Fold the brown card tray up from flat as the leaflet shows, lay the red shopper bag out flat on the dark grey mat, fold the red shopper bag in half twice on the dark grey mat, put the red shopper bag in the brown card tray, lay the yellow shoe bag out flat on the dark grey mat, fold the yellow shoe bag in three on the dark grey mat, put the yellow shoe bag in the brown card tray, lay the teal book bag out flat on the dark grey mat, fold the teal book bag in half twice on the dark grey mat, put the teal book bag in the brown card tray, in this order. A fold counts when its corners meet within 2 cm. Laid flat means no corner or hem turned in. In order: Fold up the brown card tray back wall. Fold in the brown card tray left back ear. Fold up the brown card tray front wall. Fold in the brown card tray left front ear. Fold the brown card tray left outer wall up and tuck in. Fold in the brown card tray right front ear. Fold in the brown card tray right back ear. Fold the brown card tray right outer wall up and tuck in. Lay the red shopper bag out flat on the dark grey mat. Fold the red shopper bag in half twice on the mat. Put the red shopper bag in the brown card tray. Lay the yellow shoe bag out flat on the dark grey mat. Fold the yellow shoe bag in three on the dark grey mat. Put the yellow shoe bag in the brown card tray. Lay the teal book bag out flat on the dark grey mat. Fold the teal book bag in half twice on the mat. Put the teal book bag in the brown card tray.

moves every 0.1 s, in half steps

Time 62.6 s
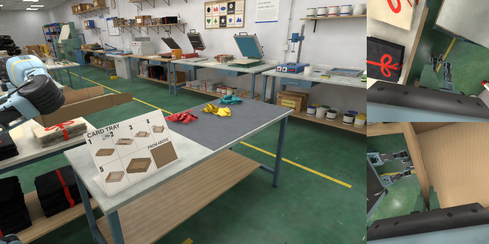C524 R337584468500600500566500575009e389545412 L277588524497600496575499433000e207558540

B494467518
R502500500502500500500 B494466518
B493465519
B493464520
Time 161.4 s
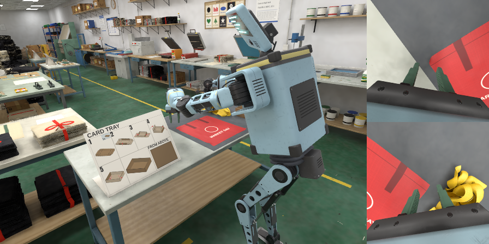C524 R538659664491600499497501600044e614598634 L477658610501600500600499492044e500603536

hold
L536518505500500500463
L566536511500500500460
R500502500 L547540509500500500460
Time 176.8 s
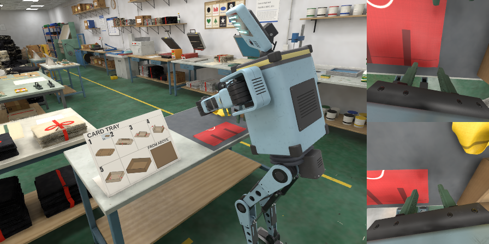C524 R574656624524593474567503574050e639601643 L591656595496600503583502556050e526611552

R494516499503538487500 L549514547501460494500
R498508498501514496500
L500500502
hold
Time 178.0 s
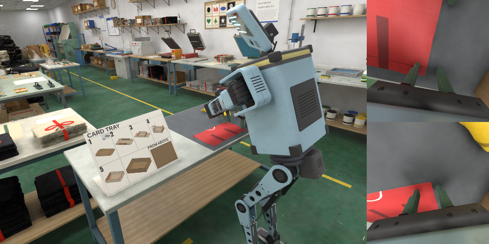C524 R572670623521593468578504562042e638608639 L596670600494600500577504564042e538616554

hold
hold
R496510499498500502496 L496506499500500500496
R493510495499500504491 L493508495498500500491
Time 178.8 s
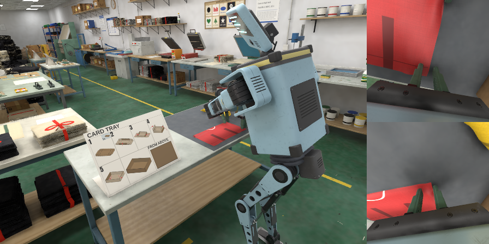C524 R571670622519592467578506562027e637608639 L595670599493600498577507564025e538616554

R485508487495500507490 L486506491
R485508485495500505491 L483506489497500505484
R484508483497498505491 L483506489
R489508488498498502495 L488508492
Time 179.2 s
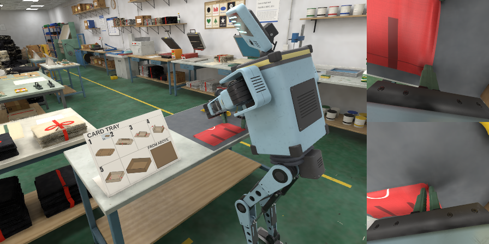C524 R568670621516592465578510562008e637609639 L593670598490599497576509564000e537616553

R494508493 L491508496
R500506498 L493506495
R500490498502500498500 L493490495500500500500
R500474498503500495500 L493470497502500498500e482486502
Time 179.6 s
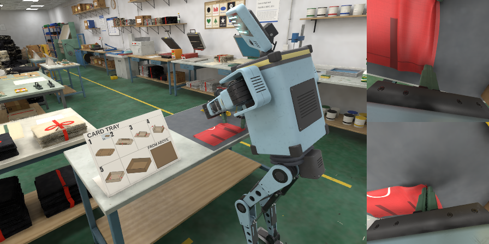C524 R568669620517592465578510562002e636609639 L593669597490599497576509564000e536616553

R498460500505500495500 L498456500503500495500e480480504
R500460500 L500458500503500495500
R502474498502500498500 L500474498
L500492500
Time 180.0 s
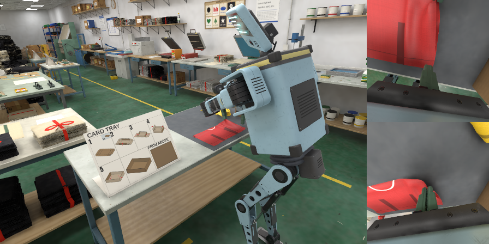C524 R568661620519593468578506562002e635605640 L592661597493600499577506564000e533613554

L500500500500500500500
hold
hold
L501504504500498498515
L501508506502496498529
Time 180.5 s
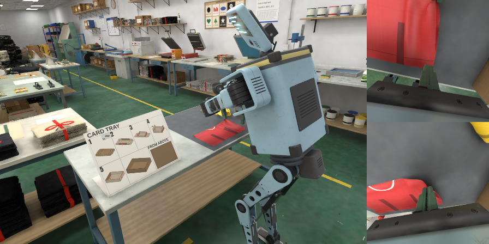C524 R568661620519593468578506562002e635605640 L592661597494600499576505564006e533613554

L503508505502496500500
L503508505502496500518
L504510507500496498500
L501512506500496498506
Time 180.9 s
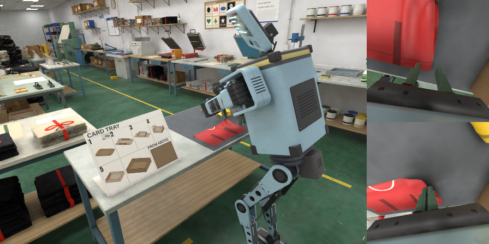C524 R568661620519593468578506562002e635605640 L593663599495600500574504567039e534614554

L501526504502496500500
L500538502
L500534502500498500500
L500522500
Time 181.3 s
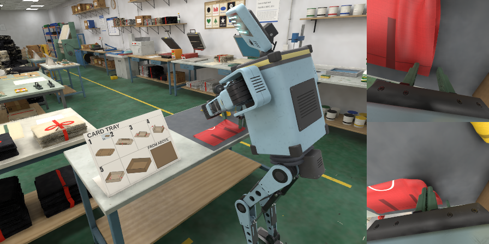C524 R568661620519593467578506562002e635605640 L593669600495600501573503568045e535617552

L502512500
hold
hold
L497508496500500500496
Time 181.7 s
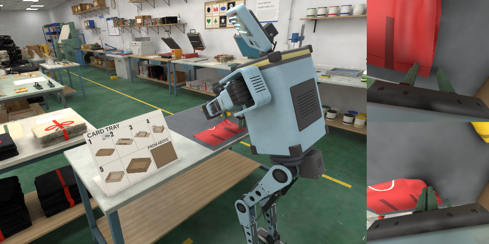C524 R568661620519593468578506562002e635605640 L593670600495600500573504568045e535617552

L495508495500500500490
L495508495
L495508495500500500493
L494508493498500500500
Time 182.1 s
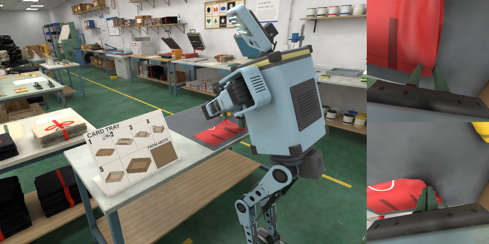C524 R568661620519593467578506562002e635605640 L592670599494600500573505568029e534617552

L495508495498500500490
L492508493498500502500
L492508493498500502493
L490508492496500503500
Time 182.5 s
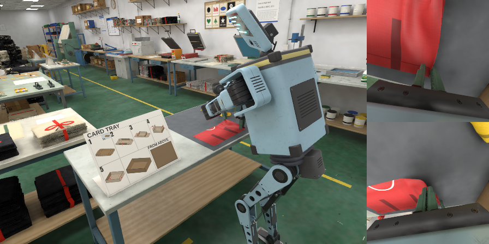C524 R568661620519593467578506562002e635605640 L591670598493600499573506568014e534617552

L490508490496500503493
L490508490496500503493
L490508492
L490508492
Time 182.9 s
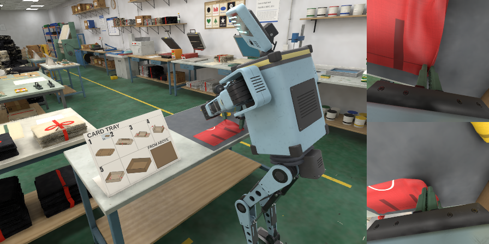C524 R568661620519593467578506562002e635605640 L590670597492600497573508568007e533617552

L490508492
hold
L493506495
L493490497500498500500
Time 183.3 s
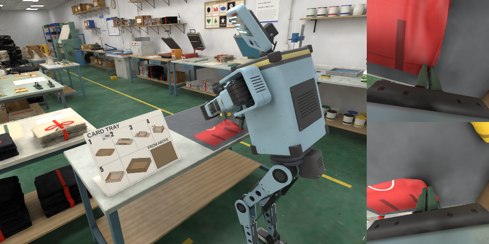C524 R568661620519593467578506562002e635605640 L590669596492600497573508568006e532617551

L495470497502498498500e486486503
L498458498502500498495
L500458500502500498500
L500474500502500498500
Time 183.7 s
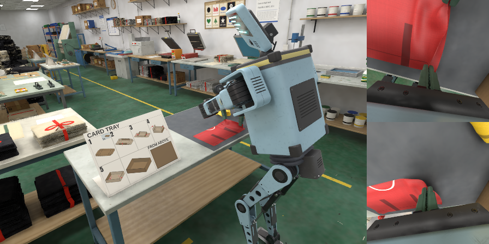C524 R568661620519593468578506562002e635605640 L589662596494600499573505568002e530614552

hold
hold
hold
hold
hold
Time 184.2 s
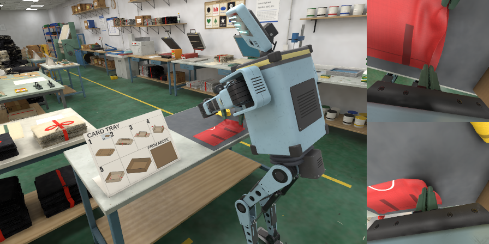C524 R568661620519593467578506562002e635605640 L589661596494600499573505568002e529614552

L502514502502500498500
L505528503504500497500
L505534505505500495500
L505530505505500495510
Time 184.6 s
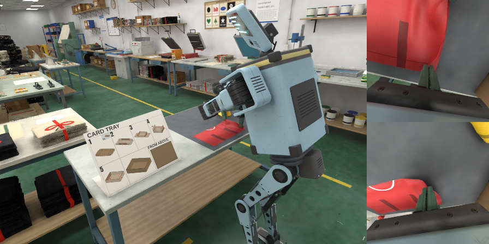C524 R568661620519593467578506562002e635605640 L590666597497600502573501568003e530616550

L502518502504500497507
L500506500502500500503
hold
L500500502
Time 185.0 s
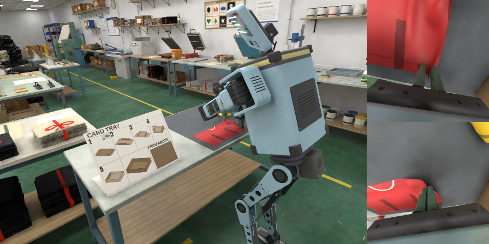C524 R568661620519593467578506562002e635605640 L590668597497600503573500568014e529617550

hold
L502500502
L510500508
L520500518
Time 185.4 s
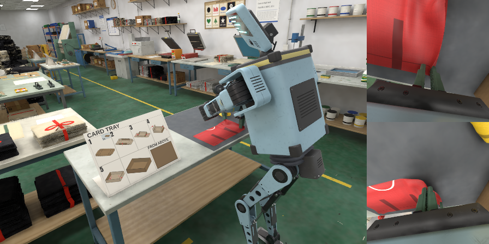C524 R568661620519593468578506562002e635605640 L592668598497600503573500568014e531617550

L523500524500500500503
L523496522500500500520
L513476512
L503454504500500500523e497476513
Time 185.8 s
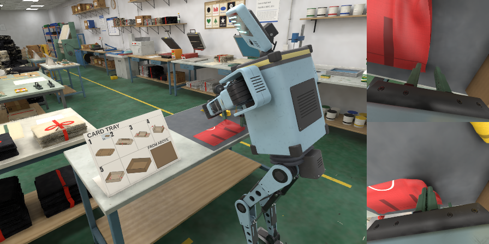C524 R568661620519593467578506562002e635605640 L595664602497600503573500568041e536616553

L500444500e493472514
L500446500
L500468500
L500490500
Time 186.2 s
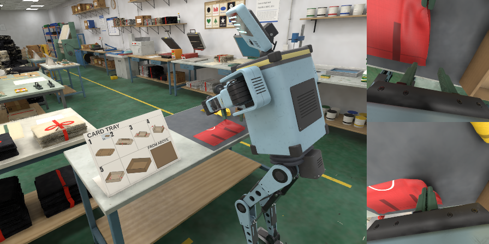C524 R568661620519593467578506562002e635605640 L595655602497600503573500568052e535611556

hold
hold
L501516494498524500497
L500532488496548501500
L499540486494556501497
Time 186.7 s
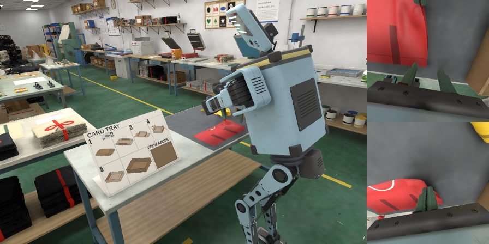C524 R568661620519593467578506562002e635605640 L595659600497600502584501554049e534611555

L499538486494554501497
L500540490496538501500
L501542494498520500500
L502534498500508500500
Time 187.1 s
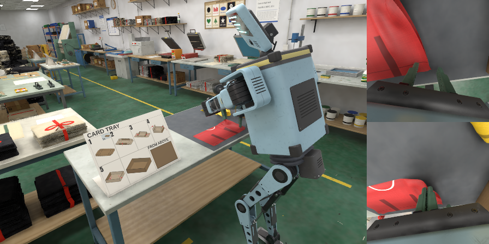C524 R568661620519593467578506562002e635605640 L595668598496600499596504527046e534613554

L500522498
L500510500e498498500
L500508500500500500500
hold
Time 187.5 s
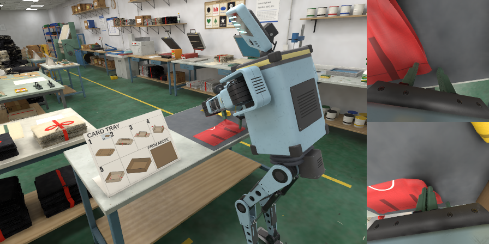C524 R568661620519593468578506562002e635605640 L595670598496600500596504526046e534613554

hold
L496506499500500500496
L493506497500500500489
L491506498
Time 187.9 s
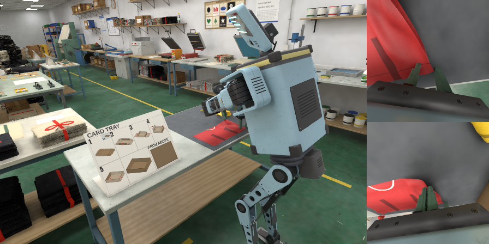C524 R568662620519593467578506562002e635605640 L594670598495600499597505526035e534613554

L493506497500500500493
L491506498
L493506497498498502490
L489506498498498502490
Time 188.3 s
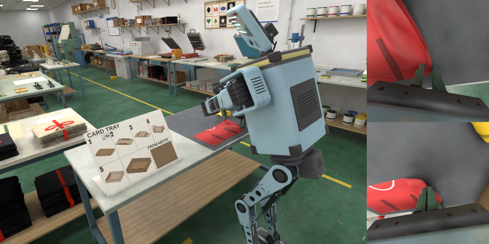C524 R568661620519593467578506562002e635605640 L593670597493600499596507526019e533613554

L493508497498500502494
L491508498
L491508498498500502493
L489506496498498502493
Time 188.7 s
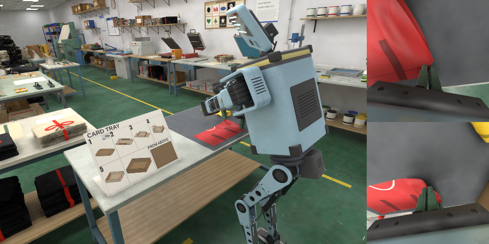C524 R568661620519593467578506562002e635605640 L591670597492600498596508526006e533612554

L491506496
L489506496
L489506496500500500495
hold
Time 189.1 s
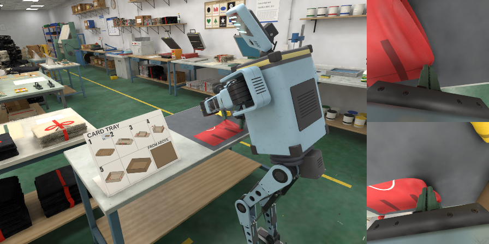C524 R568661620519593467578506562002e635605640 L590670597492600499596508526002e531613553

L493504497
L493488497
L496470499500498498500
L500458500501500496500
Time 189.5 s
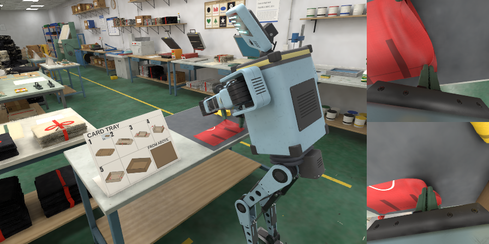C524 R568661620519593467578506562002e635605640 L590667596493600499596507526002e530612553

L500458500501500496500
L500474500
hold
L500500500
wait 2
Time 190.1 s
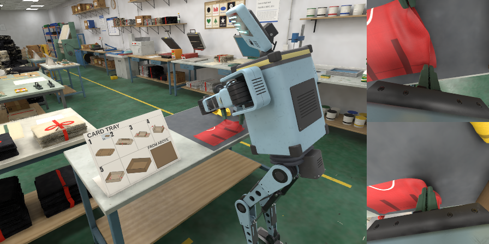C524 R568661620519593467578506562002e635605640 L590661596495600499596505526002e529610554

hold
L504514501501500496500
L506528501501500494500
L506534501501500494500
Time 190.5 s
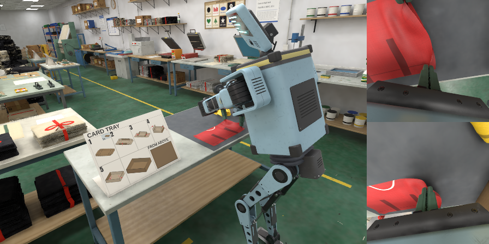C524 R568661620519593467578506562002e635605640 L590665597497600499596503526002e529612553

L507530503503500493510
L504518501501500496507
L500506500
L500500500500500500506
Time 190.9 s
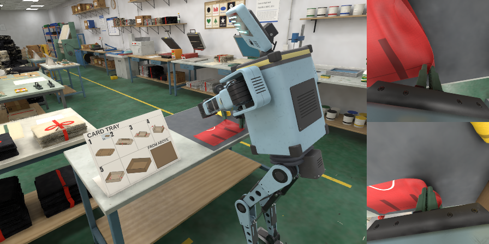C524 R568661620519593467578506562002e635605640 L591668597500600500597500526009e529614551

hold
hold
L502500502500500500503
L515500503e510494508
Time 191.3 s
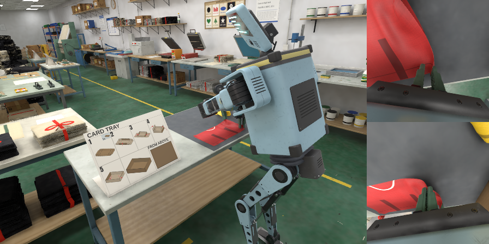C524 R568661620519593467578506562002e635605640 L592668597500600500596500526016e529614552

L526500507
L531500510
L528496508500500500518
L517476505
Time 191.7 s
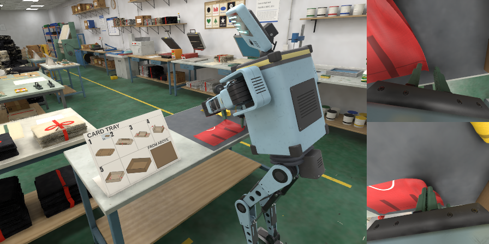C524 R568661620519593467578506562002e635605640 L598667599500600500597500526034e534613554

L506454501502500500522
L500444500
L500448500
L500468500
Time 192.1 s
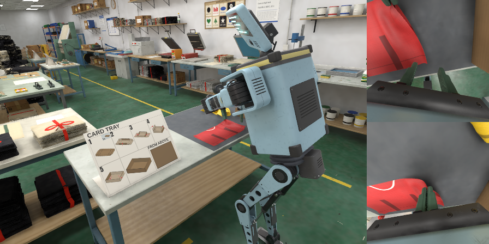C524 R568661620519593467578506562002e635605640 L598656599500600501597500526052e534609556

hold
hold
hold
L490518500498480502500
L482536502497462505500
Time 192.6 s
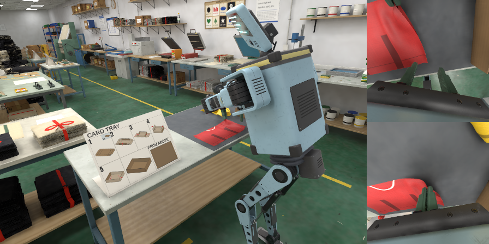C524 R568661620519593467578506562002e635605640 L597657599499600500595501532052e534610556

L480542502497460505500e500518490
L484540501497468505500e500514492
L492540500498482502500
L498538500
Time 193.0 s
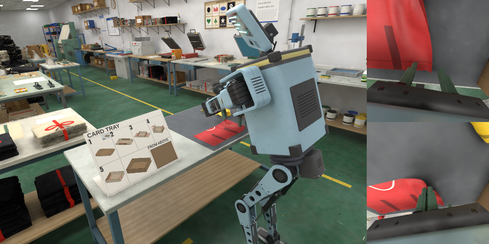C524 R568662620519593467578506562002e635605640 L594666599496600498585504553052e534614554

L500530500
L500522500
hold
hold
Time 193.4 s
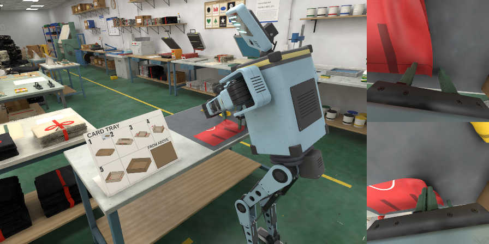C524 R568661620519593468578506562002e635605640 L594670599496600498585504553053e535615553

hold
hold
L495510497500500500495
L493510495500500500488
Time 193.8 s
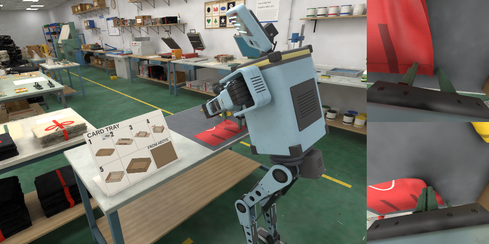C524 R568661620519593468578506562002e635605640 L593670599496600498584504553042e535615553

L491510494498500500500
L493510495498500500492
L491510494498500502500
L491510494498500502490
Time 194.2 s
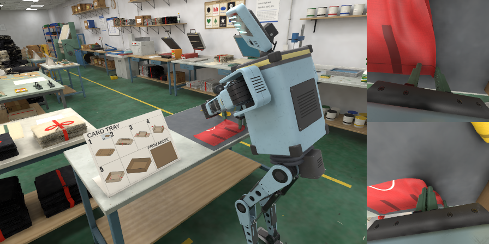C524 R568662620519593467578506562002e635605640 L592670598495600498585506553027e534615553

L488510492496500503490
L491510494496500503490
L488510492495500507500
L489512494495500507493
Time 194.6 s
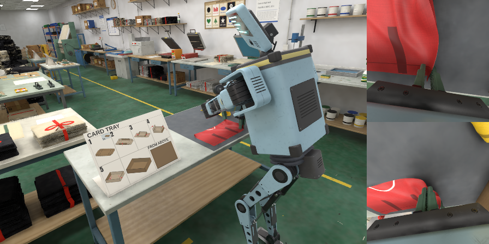C524 R568661620519593467578506562002e635605640 L591670597491600495584510553009e534615553

L488512492495500507493
L488512492495500505500
L486512491
R498500500 L484510491
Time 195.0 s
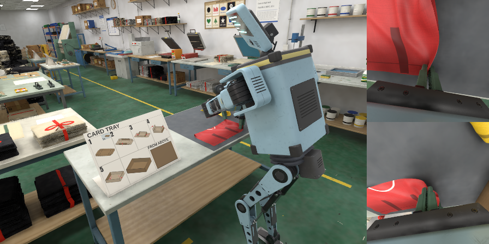C524 R568662620519593467578506562002e635605640 L590670596490599494584512553006e534615553

hold
L488508492
L491492494500500500500
L491472496503500495490
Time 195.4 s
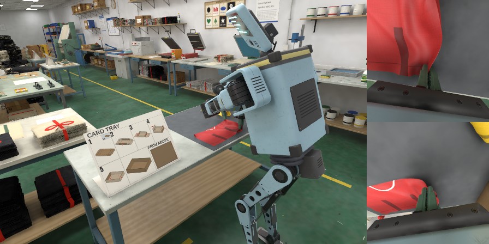C524 R568662620519593467578506562002e635605640 L588668596490599494584511553003e533615553

L498456498506500491500e475484497
L502456500504500491500
L500472502503500495500
hold
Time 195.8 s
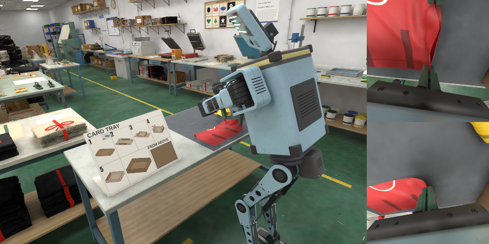C524 R568661620519593467578506562002e635605640 L588661596495600498585505553002e528612552

hold
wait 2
R500502500 L502502498500500498500
R500504500 L502504498
Re498490492 Le503488493
